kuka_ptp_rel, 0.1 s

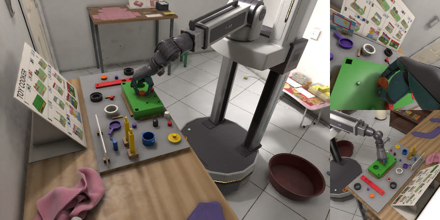R joints -6 82 39 -33 -62 63, 646 -13 919, 0 0 -100, 69 -72 0, 29, tips 14 25 121, 22 68 123, 5 69 123, -8 28 64, -17 31 56. Torso joints 695. Base. Camera 1079 712 1473, -49 -62 -61, -81 59 4

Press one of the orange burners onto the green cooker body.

PTP_REL {A1 0.17, A2 1.05, A3 -0.8, A4 0.40, A5 -0.66, A6 -1.02}
GRIP(40.5)
SET_thumb({thumb_x 0.0, thumb_y -2.1, thumb_z -0.1})
SET_index({index_x 0.7, index_y 2.1, index_z 0.0})
SET_middle({middle_x 0.5, middle_y 1.6, middle_z 0.0})
SET_ring({ring_x 0.2, ring_y -0.5, ring_z 2.9})
SET_little({little_x -0.6, little_y 0.0, little_z 4.4})
